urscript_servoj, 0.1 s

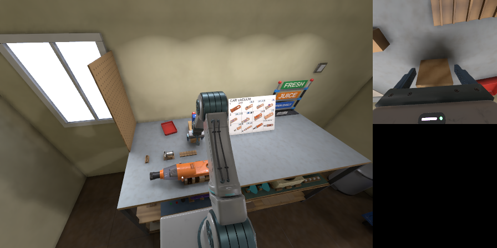R joints 2 46 -2 103 8 9 -8, 657 -45 811, 38 -3 -92, 6 100 -1, 99. Torso joints 508. Base. Head -10 40. Camera 7 136 1529, 75 -13 -64, -17 -99 0
servoj([0.0420, 0.7970, -0.0405, 1.7971, 0.1333, 0.1543, -0.1385])
rq_move(26)
set_torso([0.508])
set_base([0.000, 0.000, 0.0000])
set_head([-0.1709, 0.7009])

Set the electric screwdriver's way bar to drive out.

servoj([0.0407, 0.7531, -0.0459, 1.8191, 0.1309, 0.2200, -0.1369])
set_base([0.000, 0.000, -0.0006])
set_head([-0.1723, 0.7006])
